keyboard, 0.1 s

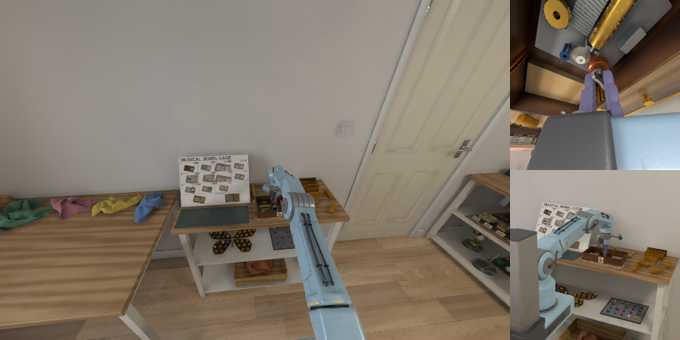R 118 683 776, 0 100 5, -79 -3 62, 11. Base. Camera 1535, 0 52 85, 100 0 0

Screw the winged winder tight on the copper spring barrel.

> d2 r4 s2 z14
